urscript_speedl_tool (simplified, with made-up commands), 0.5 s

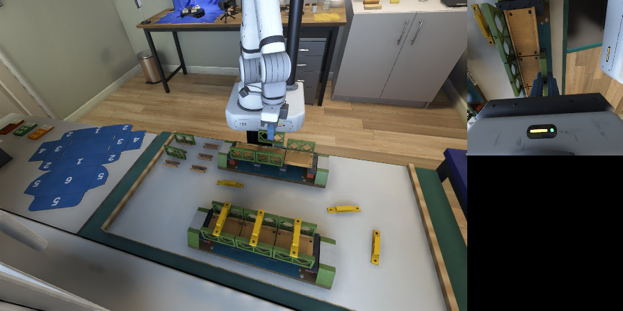R 78 476 548, -1 100 0, 30 0 95, 9. Camera 599, -7 72 70, 100 10 0

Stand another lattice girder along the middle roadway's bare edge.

speedl(in_tool([-0.013, -0.001, 0.014, 0.00, -0.02, 0.00]), a=5)
rq_move(255)
